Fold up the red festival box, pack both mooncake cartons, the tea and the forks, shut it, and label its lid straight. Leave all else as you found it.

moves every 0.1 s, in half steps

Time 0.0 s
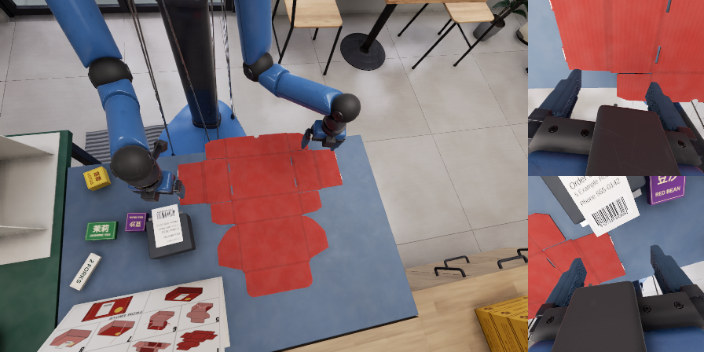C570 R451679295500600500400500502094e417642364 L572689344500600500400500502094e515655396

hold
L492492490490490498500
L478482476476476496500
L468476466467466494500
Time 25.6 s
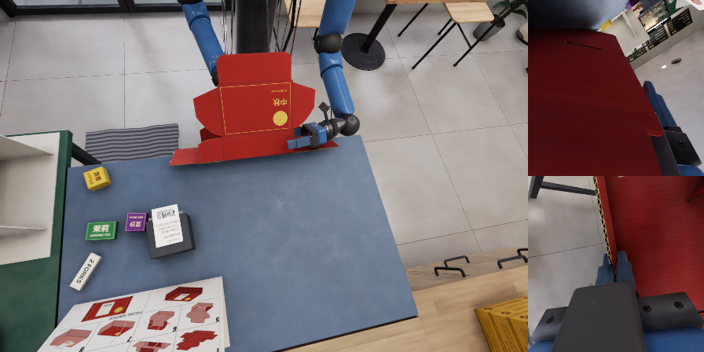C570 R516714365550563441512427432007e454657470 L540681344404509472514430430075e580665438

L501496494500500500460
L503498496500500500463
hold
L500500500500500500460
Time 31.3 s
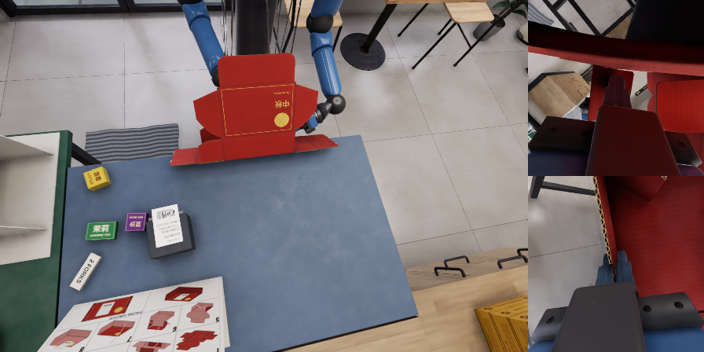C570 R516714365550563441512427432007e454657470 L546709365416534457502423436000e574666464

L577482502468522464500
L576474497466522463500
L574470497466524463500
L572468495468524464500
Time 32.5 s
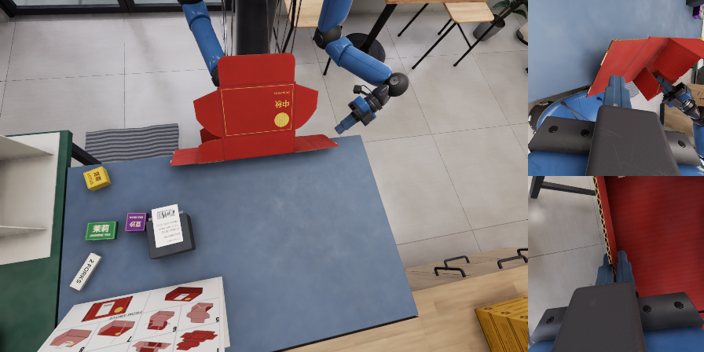C570 R516714365550563441512427432007e454657470 L593691361438566457423439518000e582666448

L523538441476516475500
L497548438486508485500
L479518472495502491500
L467480514499498494500
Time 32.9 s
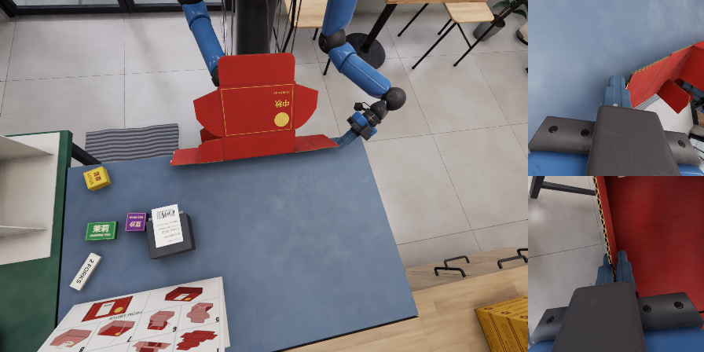C570 R516714365550563441512428432007e454657470 L594698350443568454418452531000e584666444

L463460546501494496500
L459460562500494498500
L454462563501494496500
L451464560503496496512
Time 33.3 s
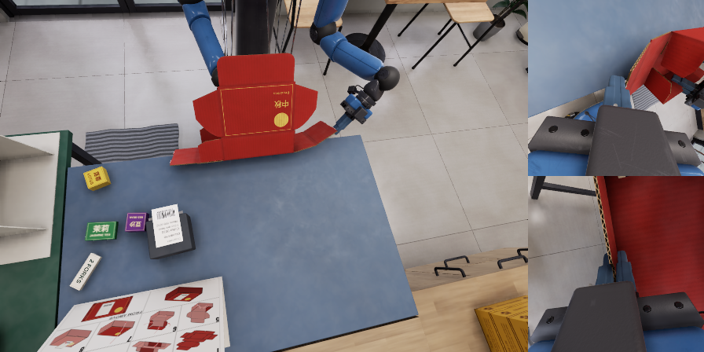C570 R516714365551563441512428432007e454657470 L587689362448571452414456528000e576667456

L447468558503496496500
L443472555503494496527
L438476552501494496500
L431480545501494496540
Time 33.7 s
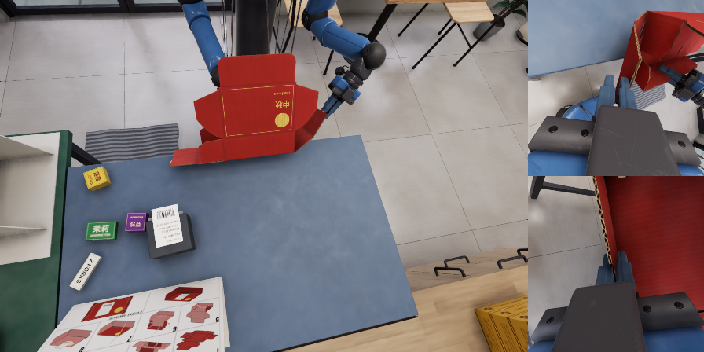C570 R516714365551563441512427432007e454657470 L575683374453573450412460523016e569665471

L426480527503494496527
L423478513501496496529
L421484500501496494500
L424492493501492494517
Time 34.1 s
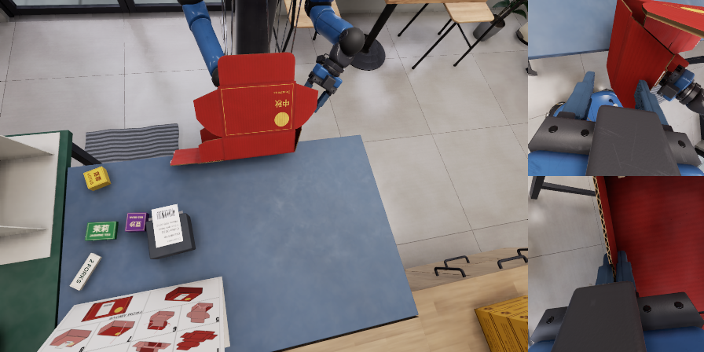C570 R516714365551563441512427432007e454657470 L558679377459576449409464519059e574663481

L448506487495484491500
L473518483488478486516
L480526486485476483500
L478528488483476481506
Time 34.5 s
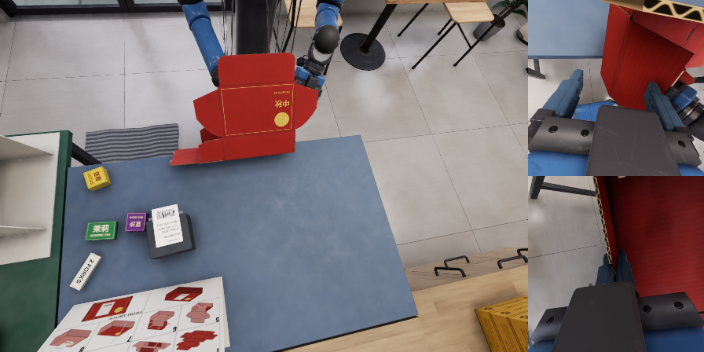C570 R516714365551563441512427432007e454657470 L549681374476575439404474506089e585662483

L478532488483476479500
L478534484483476479500
L481536482484476477500
L485536479486478477500
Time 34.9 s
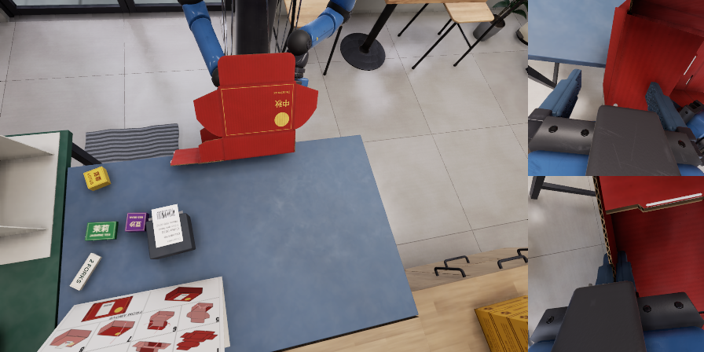C570 R516714365551563441512427432007e454657470 L544688371500568427401490490094e593663475

L490538474487482479500
L493534470489486484500
L495522481494492491500
hold
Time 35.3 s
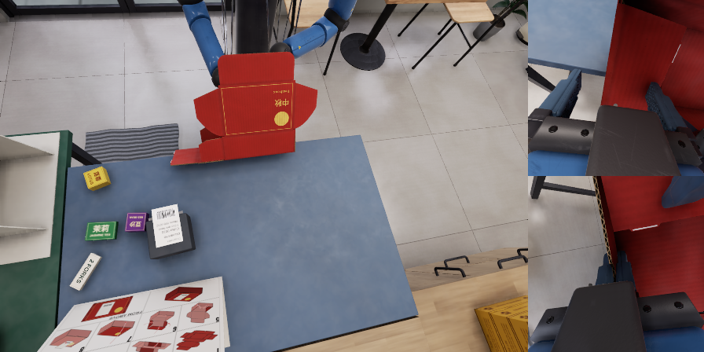C570 R516714365551564442512428432007e454657470 L542695366515561422402500480094e590665468

hold
hold
R500494498512500502500 L503508484502500498483
R500488498524500504500 L504512468502500500475
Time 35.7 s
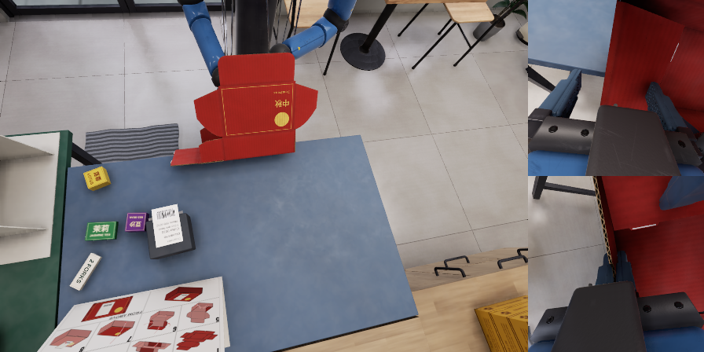C570 R516714365550566444513430430007e455658469 L543695365515562423402500481094e589665467

R501484496532500506500 L505510462502500500500
R501482494535500506500 L507508463506500501465
R502480488537500509500 L510510465518500503500
R502480486539502507500 L512510466532500506471
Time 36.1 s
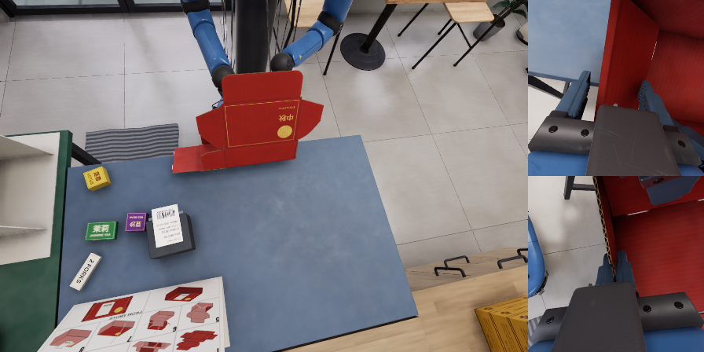C570 R516710364546580462517450415007e460662461 L544697357514566427402499481063e584666464

R503482484539502507500 L512512468538500505500
R501486482539502507500 L512512470538500505488
R502488478539502507500 L513514470539500507500
R505490474539502507500 L515514470537500507490
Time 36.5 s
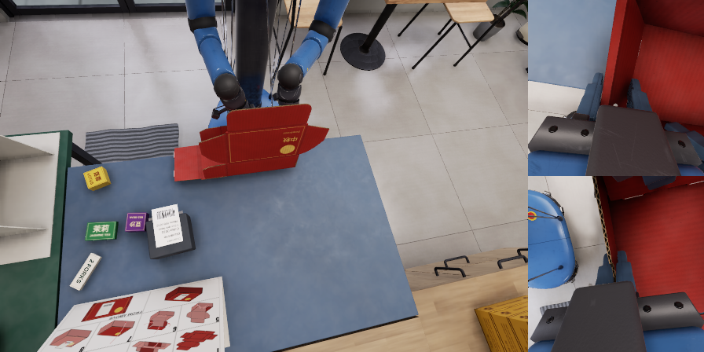C570 R517706362542589483518474405007e467666444 L546699352510583445402500481038e575667451

R506496468533500506500 L520514467532500504483
R506500467526502505500 L520510465526500501490
R504506478515502505500 L516508466517498495490
L513504470506498487490
